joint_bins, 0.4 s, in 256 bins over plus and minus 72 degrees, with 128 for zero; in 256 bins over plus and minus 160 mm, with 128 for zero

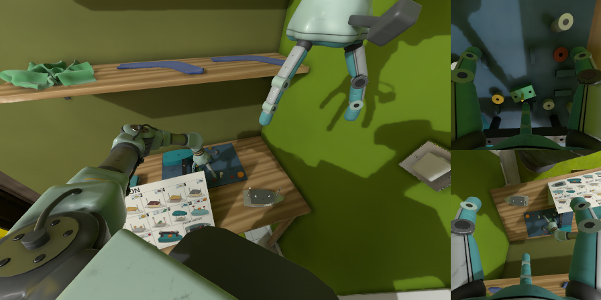R joints 160 -2 -133 83 -43 98 108, 383 24 619, 0 0 -100, 0 100 0, 142, tips 0 -82 147, 71 41 147, -71 41 147. L joints 71 44 -110 60 118 -54 92, 563 373 39, 11 -16 -98, -42 -90 10, 142, tips 0 82 147, 71 -41 147, -71 -41 147. Torso joints 462. Base. Camera 101 37 746, 65 30 -70, 42 -91 0

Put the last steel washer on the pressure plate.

128 128 128 128 128 128 128 255 128 128 128 128 128 128 128 128 128 128 128 128 128 128 128 128 255 128 128 128 128 128 128 128 128 128 128 128 128 128
